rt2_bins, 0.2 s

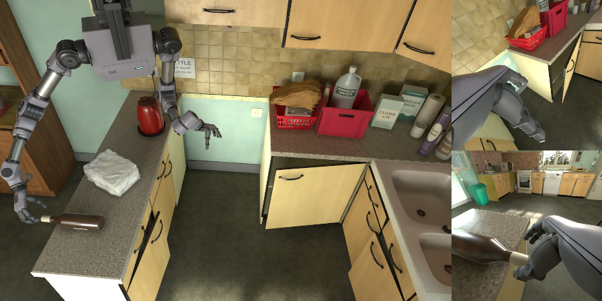R 342 -550 83, 23 52 -82, 92 -40 0, 64, tips 15 7 124, 24 86 126, 5 86 125, -14 87 122, -36 86 110. L 265 361 220, 25 14 -96, 62 -78 4, 96, tips 15 12 123, 26 -105 124, 5 -106 125, -16 -106 122, -40 -102 103. Base. Camera 1468 -16 1356, -68 25 -69, 34 94 2

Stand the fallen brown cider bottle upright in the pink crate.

0 129 128 128 128 128 128 84 128 128 128 128 128 128 128 128 128 128 128 128 128 128 128 128 128 128 128 128 128 0 128 128 128 128 128 128 128 128 128 128 128 128 128 128 128 128 128 128
